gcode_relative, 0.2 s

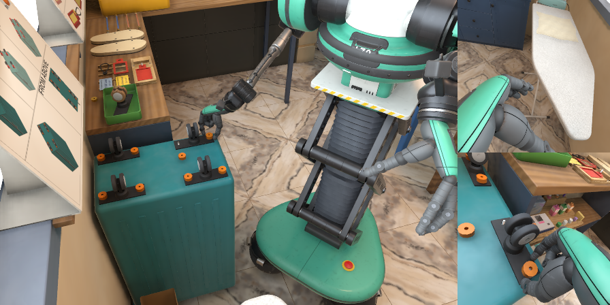R 197 -437 732, 25 0 -97, 4 -100 1, 21, tips 14 21 124, 15 70 126, 7 44 72, -10 41 62, -22 40 57. L 483 211 1109, 59 -40 -70, -36 -91 21, 96, tips 15 12 123, 21 -106 124, 4 -106 125, -13 -107 122, -28 -104 102. Base. Camera 944 232 1568, -58 -45 -68, -60 80 -2

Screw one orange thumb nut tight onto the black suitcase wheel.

T1 G91 G1 X-0.4 Y1.1 Z0.3 A-0.1 B0.1 C9.8 S12.6
T1 M100 (thumb) 0.3 3.9 0.0
T1 M100 (index) 0.0 -4.0 0.4
T1 M100 (ring) 0.0 -0.5 1.9
T1 M100 (little) 0.4 -0.5 1.1
